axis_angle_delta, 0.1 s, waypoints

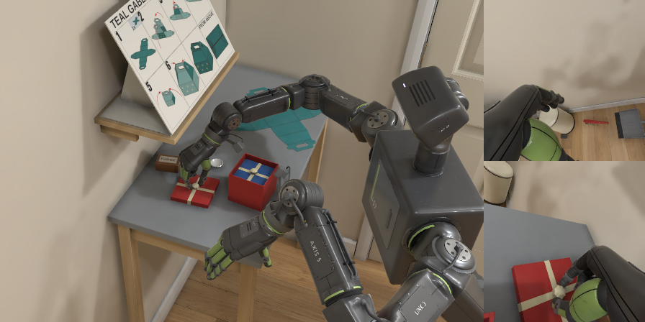R 522 -328 882, 1 1 -100, 91 41 1, 8, tips 15 31 124, 15 62 126, 6 44 70, -10 40 62, -21 39 56. L 453 168 1114, 0 0 -100, -100 0 0, 96, tips 15 12 123, 21 -106 124, 4 -106 125, -13 -107 122, -28 -104 102. Base. Camera 574 978 2086, -11 -75 -65, -99 10 5

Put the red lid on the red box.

right position: -0.4 0.0 5.2; rotation: 0.42 -0.91 -0.07 7.9; gripper: 0.0; thumb: 0.1 0.6 -0.1; index: 0.1 -0.7 -0.2; middle: 0.0 0.0 -0.3; ring: 0.0 0.0 -0.3; little: 0.0 0.0 -0.2
left position: 0.0 0.0 0.0; rotation: -0.52 -0.85 0.11 0.1
base: 0.0 0.0 0.0
